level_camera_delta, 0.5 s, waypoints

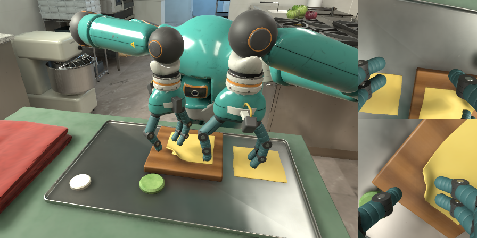R -19 358 506, 2 100 0, 81 -1 59, 38, tips 0 -27 146, 12 28 147, -12 29 147. L 111 311 394, -1 100 0, -100 -1 6, 74, tips 0 46 145, 12 -45 146, -12 -45 146. Camera 427, 1 50 87, 100 -2 0

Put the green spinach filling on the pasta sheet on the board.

R404469464500499501492t500503500i500496500m500496500 L447498509500500500501t500500500i500500500m500500500
